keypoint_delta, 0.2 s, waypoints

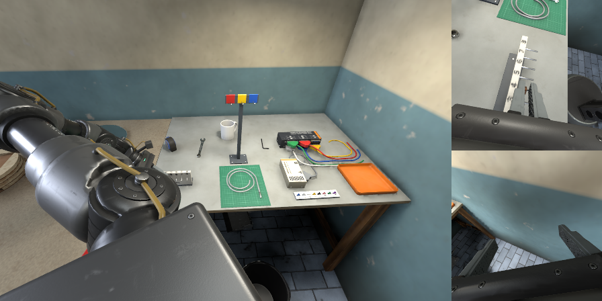R 607 271 -256, 66 63 40, 59 -10 -80, 110. L -253 567 543, 67 74 4, 6 0 -100, 9. Base. Head 58 38. Camera 641, 0 62 79, 100 0 0

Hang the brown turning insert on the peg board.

R500500501 L497497501501499488499499510 B500500500
